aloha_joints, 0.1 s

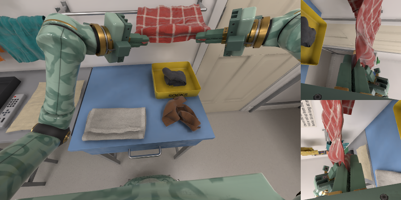R joints 54 66 -28 120 116 -50 70, 529 -197 1097, 52 80 -30, 4 -37 -93, 2. L joints 54 11 -27 121 73 -88 105, 533 -17 1093, 53 -79 -31, -3 -38 93, 2. Torso joints 258. Base. Head -5 55. Camera 172 -6 1282, 57 -5 -82, -9 -100 0
[0.941, 0.198, -0.478, 2.114, 1.277, -1.539, 1.839, 0.02, 0.936, 1.152, -0.494, 2.090, 2.020, -0.865, 1.215, 0.02, 0.258, 0.000, 0.000, 0.000, -0.087, 0.961]

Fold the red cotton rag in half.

[0.981, 0.209, -0.453, 2.185, 1.359, -1.623, 2.101, 0.00, 0.983, 1.211, -0.493, 2.147, 2.094, -0.860, 1.403, 0.00, 0.259, 0.000, 0.000, 0.000, -0.087, 0.961]
